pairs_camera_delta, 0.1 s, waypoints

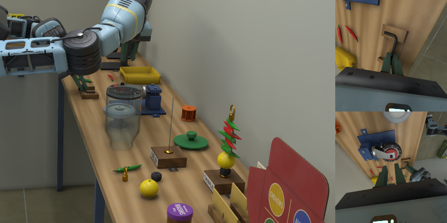R -128 -179 1812, -20 76 63, -93 6 -36, 20. L -305 -88 2030, 40 81 43, -87 48 -9, 5. Base. Camera 643, 8 -94 -33

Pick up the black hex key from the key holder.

R: position x=+0 y=+0 z=+0 | L: position x=+3 y=-22 z=-10 rotation rx=+0.0 ry=+0.0 rz=-0.4 grip=-5 | base forward=+0 left=+0 turn_left=+0.0
